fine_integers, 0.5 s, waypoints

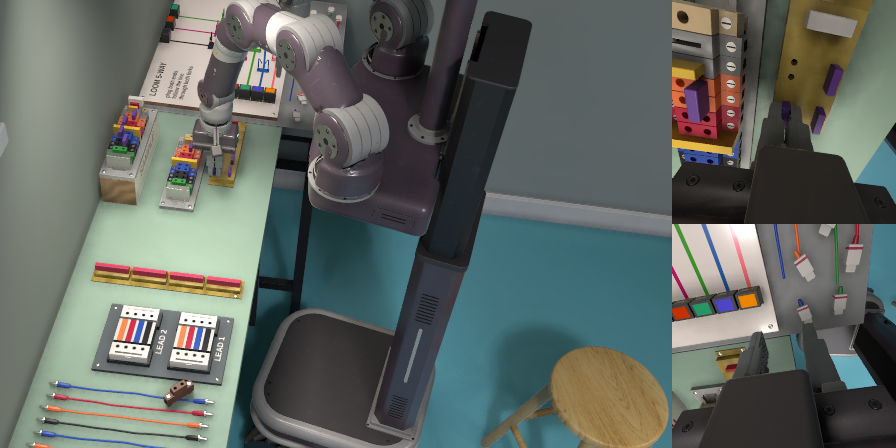R 329 -351 122, 0 0 -100, -98 -22 0, 37. L 400 -51 31, 0 0 -100, -98 -21 0, 7. Base. Camera -127 1296 1378, 12 -69 -72, -95 -28 11
32873,-35086,12181,-24484,19594,4,3717,40008,-5078,3102,-24432,19738,-58,683,0,0,0

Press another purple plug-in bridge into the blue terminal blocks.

32866,-35089,12195,-24479,19590,-7,3717,40680,-4572,8678,-24430,19738,-81,646,-13,-7,-1
